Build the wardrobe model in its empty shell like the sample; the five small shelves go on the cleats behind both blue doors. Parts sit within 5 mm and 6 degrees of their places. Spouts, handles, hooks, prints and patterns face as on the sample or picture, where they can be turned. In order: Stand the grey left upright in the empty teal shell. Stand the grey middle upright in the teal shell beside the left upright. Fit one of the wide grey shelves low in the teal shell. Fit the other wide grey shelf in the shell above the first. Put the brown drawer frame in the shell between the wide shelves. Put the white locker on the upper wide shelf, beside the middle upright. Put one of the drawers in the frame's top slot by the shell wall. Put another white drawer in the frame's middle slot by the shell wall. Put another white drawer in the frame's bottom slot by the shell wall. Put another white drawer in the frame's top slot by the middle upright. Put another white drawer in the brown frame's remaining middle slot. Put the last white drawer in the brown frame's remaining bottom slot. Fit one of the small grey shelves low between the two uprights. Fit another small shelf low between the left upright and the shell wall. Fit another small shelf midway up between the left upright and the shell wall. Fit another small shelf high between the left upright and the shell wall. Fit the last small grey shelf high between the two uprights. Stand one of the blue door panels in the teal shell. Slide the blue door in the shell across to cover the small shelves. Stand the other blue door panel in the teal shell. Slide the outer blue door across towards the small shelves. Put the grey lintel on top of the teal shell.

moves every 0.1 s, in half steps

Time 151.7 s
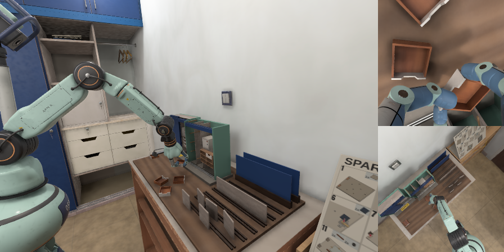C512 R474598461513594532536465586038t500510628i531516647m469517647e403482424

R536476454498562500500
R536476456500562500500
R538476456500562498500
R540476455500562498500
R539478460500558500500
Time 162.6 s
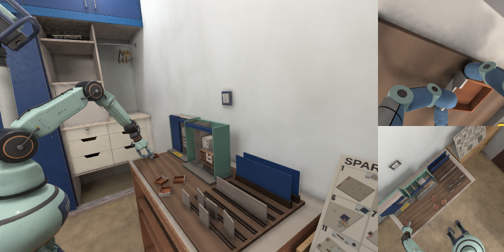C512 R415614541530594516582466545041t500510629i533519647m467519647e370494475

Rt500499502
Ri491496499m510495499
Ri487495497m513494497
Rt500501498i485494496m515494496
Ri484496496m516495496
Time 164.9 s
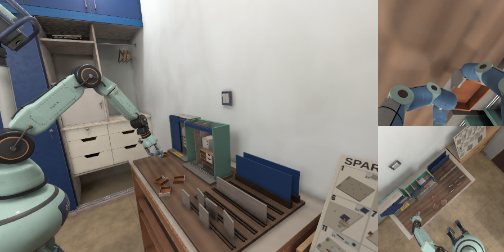C512 R440601507530594515585466541038t500510627i532516647m469516647e381479456

R563492420500504500500
R562492420498504498500
R562490420498504498500
R563490418500504500500
R563490418500504500500
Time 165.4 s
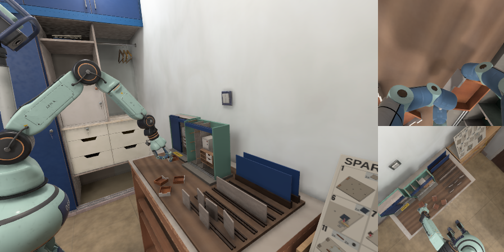C512 R456598485531594514586466538038t500510627i532516647m469516647e388477444

R565492418
R565492418498504498500
R565492418
R561492418500504500500
R563490418500506500500
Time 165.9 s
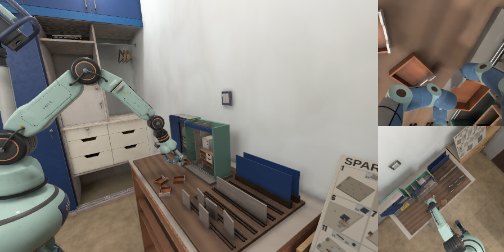C512 R473596463531594513587466535038t500510627i532516647m469516647e396477432

R563490420
R563490420500504498500
R561494427
R559496449
R552500475500502500500
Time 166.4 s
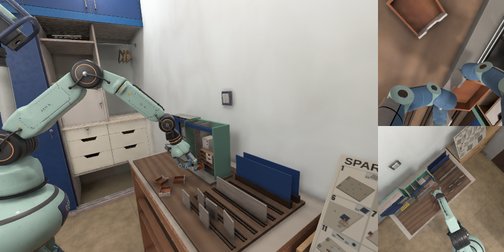C512 R490594446532594512588466533037t500510627i532516647m469516647e403482423

R540504498
R529506511
R516504511
hold
hold
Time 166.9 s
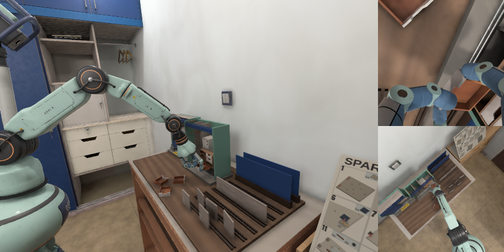C512 R495595447532594512588466532038t500510627i532516647m469516647e407487423

hold
R502498502500498498500
R507498505501498496500
R509500504501498496500
R509500504
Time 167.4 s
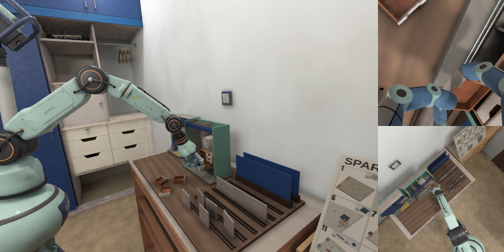C512 R497595448534593513587464533038t500510627i532516647m469516647e407487423

R507500507
R505500507
R505500505
R507500503500498500500
R511500502500494500500
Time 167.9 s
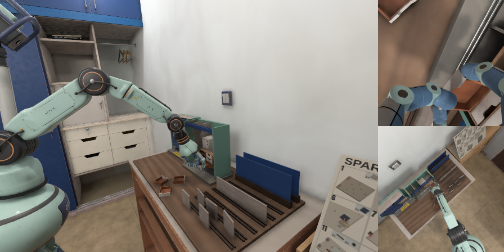C512 R499595449534593513587464534037t500510627i531517647m469516647e408488424

R513500502500492500500
R516500501500490500500
R518500500500486500500
R518502500500488500500
R519502504502492500500
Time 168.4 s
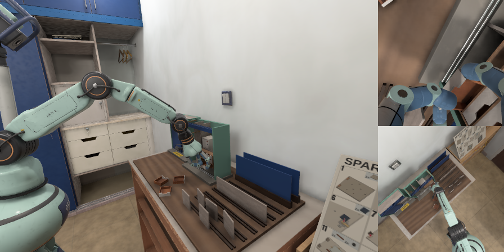C512 R503595449532593516583464543038t500510627i531517647m469516647e410492423

R520500506
R518500507
R509500506
R503500504
hold
hold
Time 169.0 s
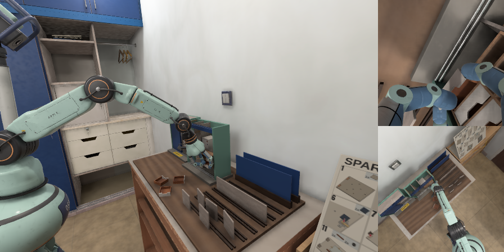C512 R506595451532593517582464543038t500510627i531517647m469516647e412496423

Rt500500502i510506500m489506500
Ri511506500
Rt500500503i512506500m488507500
Ri508504500m492505500
Ri500501499m499502499
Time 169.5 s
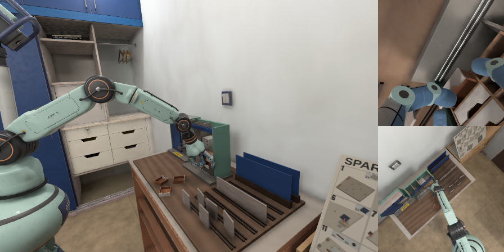C512 R506595451532593517582464543056t500510631i543523647m457524647e412496423

Rt500500498i497500499m503500499
Rt500500498
Rt500500498m503499500
Rt500500498
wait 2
R493500493
R484502489
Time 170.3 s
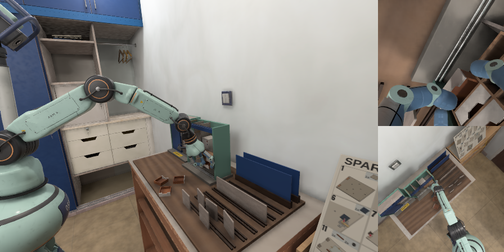C512 R506595450532593517582463543051t500510627i540523646m461522647e412495423

R478502484t500500501
R482502481
R493504477500500498500t500500501
R507506472t500500501
R512510469500502498500t500500502
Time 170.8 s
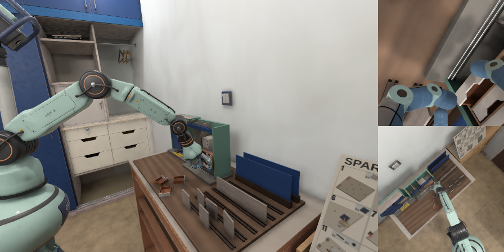C512 R503596445533593517582463543051t500510628i540523646m461522647e411492420

R513510473502502498500
R518506486t500499502
R522502500t500499502
R522502510
R521500512t500501498
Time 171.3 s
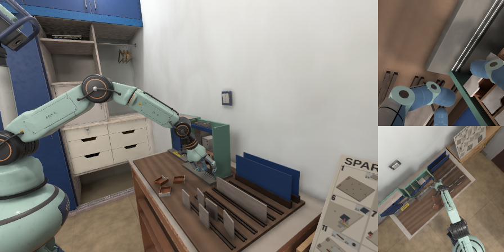C512 R508597442534592518582462542050t500509631i540523646m461522647e413496419

R518500511t500501498
R514500507
Rt500500498
hold
hold
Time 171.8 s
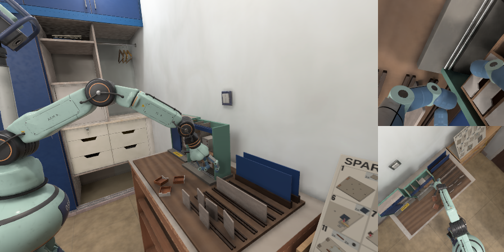C512 R511598444534592518582461542051t500510628i540523646m461522647e415499419

hold
R488496492
R472494483
R456494476500492500500t500500501
R446498474500482500500
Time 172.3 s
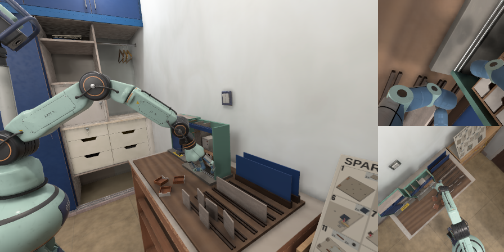C512 R504597440534592519580461546051t500510628i540523646m461522647e412493418

R439502471498468500500t500500501
R433508469496456503500t500500501
R429510469498450502500t500500501
R426510468498446502500t500500502
R424512468496442503500t500499502
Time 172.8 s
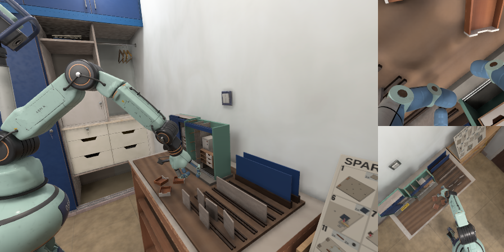C512 R485599432523593530554463576051t500510630i540523646m461522647e407483411

R422512469496442503500
R424512468496444503500t500500498
R424512468498444502500
R429516469499446504500
R438518476496452503500t500501498
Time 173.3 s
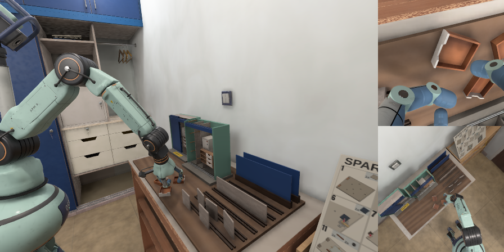C512 R464602424504593535510464593051t500510629i540523646m461522647e404479405

R456524482496466503500
R478526492498482502500
R491518498
R498506498
Rt500500501
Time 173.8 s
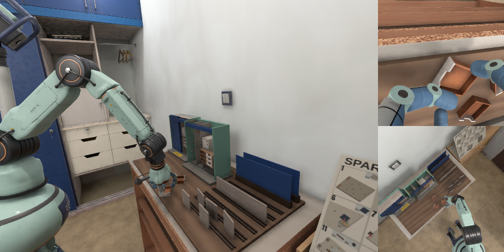C512 R459607422499594535499465594051t500511627i540523646m461522647e405481404

hold
R502502500t500499501
R502512500t500499501
R500524498t500499501
R500528498t500500502
R500526500t500500502
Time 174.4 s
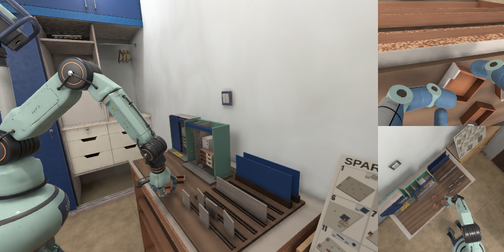C512 R459611422499594535499465594051t500510629i540523646m461522647e407483403

R500522500
R500516500
R500508500t500500498
hold
R500500500
Rt500500498
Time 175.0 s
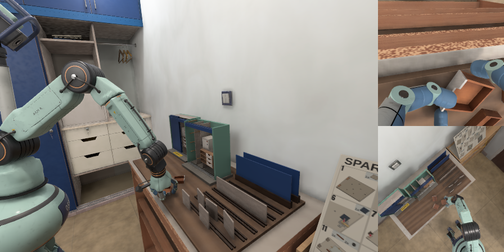C512 R459614422499594534499466594051t500510629i540523646m461522647e409486403

Ri491495500m510495500
Ri490494500m510494500
Ri490494500m510494500
Ri493496500
Ri489495500m509496499
Rt500500501i488496499m513495498
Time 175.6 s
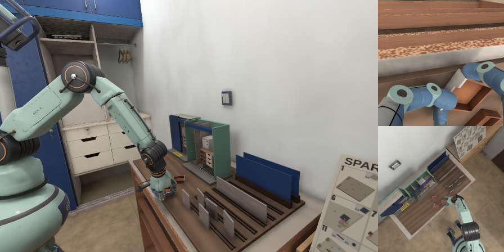C512 R459614422499594535499465594039t500510627i533518647m468517647e409486403

Ri486496497m515495496
Ri484496496m516496496
Rt500500502i483497496m517497496
Ri483498496m518499496
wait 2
R500494500
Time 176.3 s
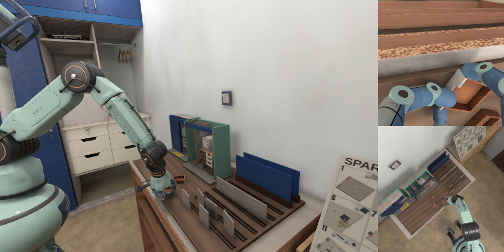C512 R459614422499594535499465594038t500510630i532517648m469517648e409486403

R500484500
R500468502
R503456505500504500500
R512450518500518500500
R521452533500534500500
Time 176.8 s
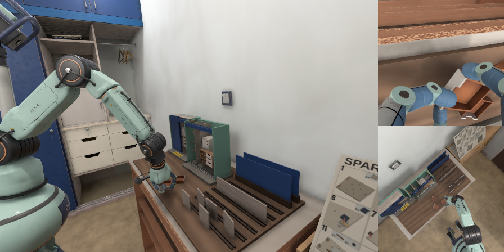C512 R460605424501594534505466594038t500510630i532517648m469517648e405480405

R527458545500546500500
R535460554502556500500
R538462560502560500500
R538464560500560500500
R538464558500560500500
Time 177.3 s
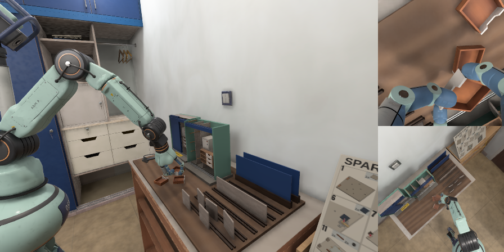C512 R470595437517594529549466580038t500510630i532517648m469517648e399474413

R536466556502558500500
R533470551502552500500
R532470549500550500500
R530472547500548500500
R532474547500546498500
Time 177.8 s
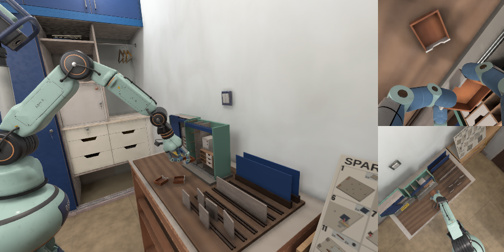C512 R479586451529594517581466548038t500510630i532517648m469517648e396474422

R535482542500534500500
R536492536500524500500
R534500526
R526504519502504500500
R516504509
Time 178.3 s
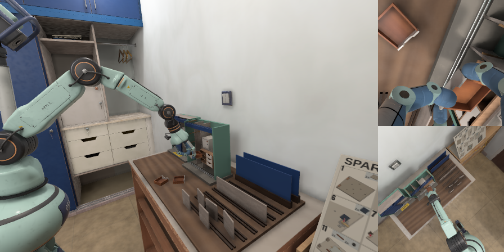C512 R488584459532594511589467532038t500510630i532517648m469517648e399479428

hold
hold
hold
R504498501500498498500
R509498502499496496500
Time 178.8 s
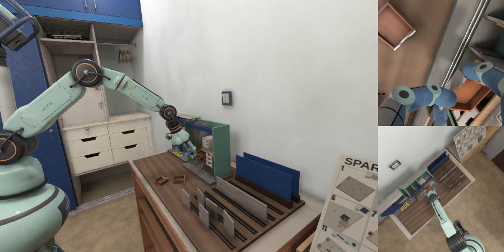C512 R489584459532594512588466532038t500510630i532517648m469517648e400480428

R509500504500496498500
R509500504
R507500507
R505500507
R505500505
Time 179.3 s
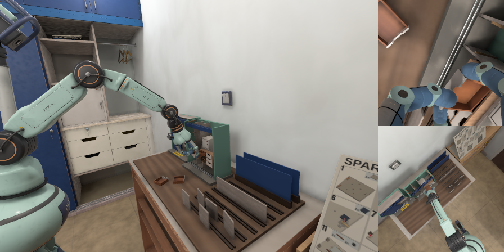C512 R491584461533594512588465533038t500510630i532517648m469517648e401481429

R507500503500498500500
R509500502500494500500
R513500502500492500500
R516500501500490500500
R518500498500488500500
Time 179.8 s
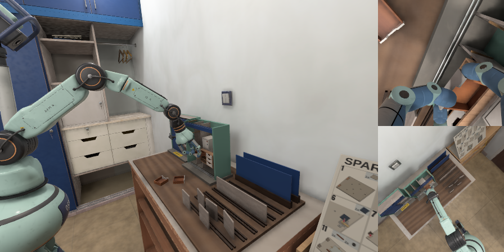C512 R494584461532594514586465538038t500510630i532517648m469517648e403484428

R518502500500488500500
R519500504500490498500
R520502506
R518502507
hold
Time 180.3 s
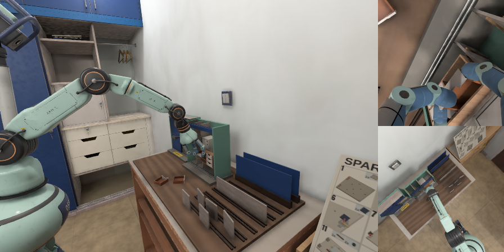C512 R499584463531594516583465544038t500510630i532517648m469517648e406488428

R502500502
hold
hold
Rt500500499i511506500m489506500
hold
Ri512507500m488507500
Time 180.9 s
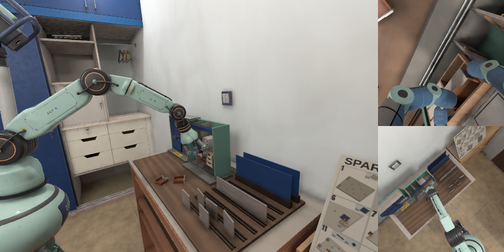C512 R500584463531594516583465544050t500510629i539522648m462521648e406488428

Rt500500501i506504499
Ri500500499m500501499
Rt500499501i497499499m503499499
Rt500499501i496499499
hold
Rt500501498
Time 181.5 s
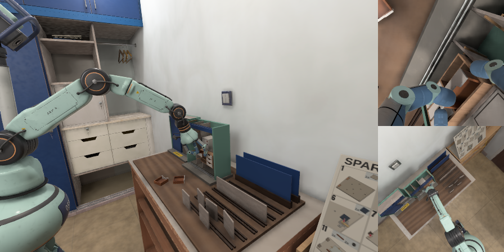C512 R500584463531594516583465544051t500509630i539523647m461522647e406488428

hold
hold
R493500495t500500498
R484500491t500500499
R481500485
R482500481
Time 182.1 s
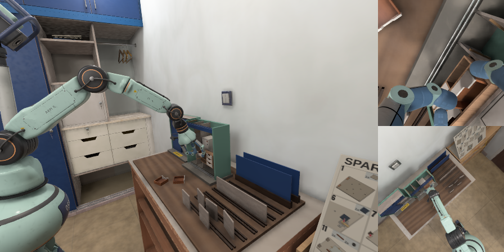C512 R496585460532594516583465544051t500510628i539523647m461522647e405486428

R493504475502500500500
R507508472504502497500
R513508471504502497500t500500501
R513508473504502497500
R518506486
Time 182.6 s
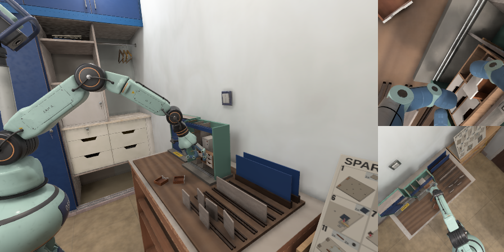C512 R498586453534592518582462542051t500510629i539523647m461522647e405484424

R523502504t500500501
R525500511t500499502
R521500512
R516500509t500499502
R511502506
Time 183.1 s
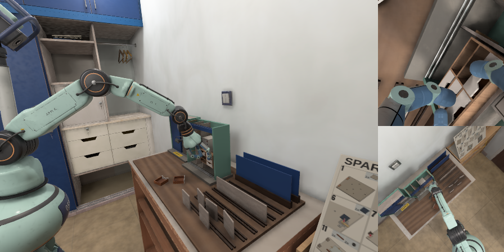C512 R504586456534592518583462542050t500509631i539523647m461522647e408489425

R507500505t500501498
hold
hold
Rt500500498
R498500498
R486498491
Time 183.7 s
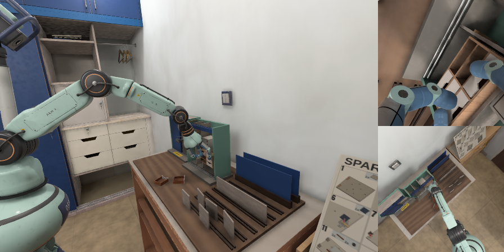C512 R504587456534592518582462542051t500510628i539523647m461522647e408490425

R473494485500504500500
R464496485500514500500
R459500488500526500500
R463506499500538500500t500500501
R469510506502550500500
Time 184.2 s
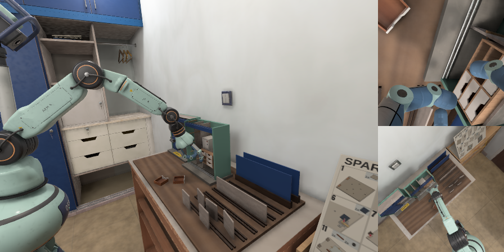C512 R495587453537592510590461522051t500510628i539523647m461522647e403482425

R469512510502556502500t500500501
R470512512500558502500t500500501
R468514513500560502500t500500502
R468516513500562502500t500499502
R468514513502562502500t500499502
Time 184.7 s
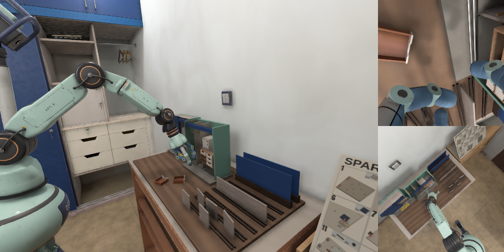C512 R486590456536593490588462471050t500510631i539523647m461522647e399482433

R468514513502564502500
R468514513500564502500t500501498
R468514513500566502500t500501498
R468514513502564502500t500501498
R467514511502564502500t500500498
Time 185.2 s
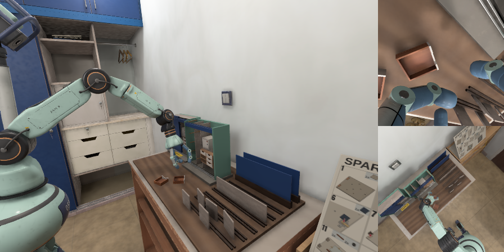C512 R477594458524593473557464426051t500510629i539523647m461522647e399486440

R467516511500564502500
R469514510500564502500t500500499
R470516512500564502500
R469516510502564502500
R469514508502564500500
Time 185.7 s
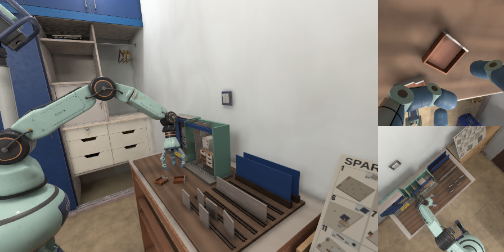C512 R468598461503594465505465406051t500510628i539523647m461522647e402494445

R469514508500564502500t500500501
R469514510500564502500
R469516508502562502500
R471516508502560502500t500500501
R473520507500554502500t500499502
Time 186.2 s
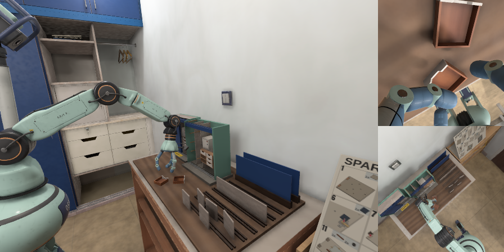C512 R459602464483594470453465419051t500510629i539523647m461522647e405499445

R481526506500538502500
R491528504500520500500t500499502
R496518501500508500500
Rt500501498
hold
R500500500
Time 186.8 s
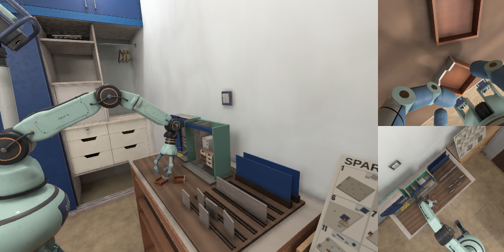C512 R457606465478594473442465426051t500510629i539523647m461522647e406502445

R500502500t500500498
R502512500
R504524499502502500500
R504528501
R504526499
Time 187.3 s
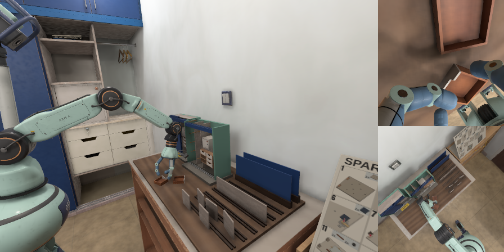C512 R458611465478594474442466426051t500510627i539523647m461522647e408505446

R502522500
R500518500t500500501
hold
Rt500500501
R500500500t500500501
Rt500500502
Rt500499502i492495500m508495500
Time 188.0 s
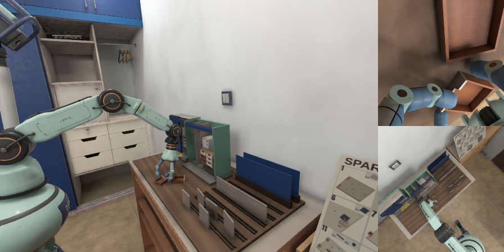C512 R458614465478594474442466426051t500510629i539523647m461522647e408508446

Rt500499502i490494500m511494500
Ri490494500m511494500
Rt500501498
Ri490495499m510496498
Ri488495499m513494497
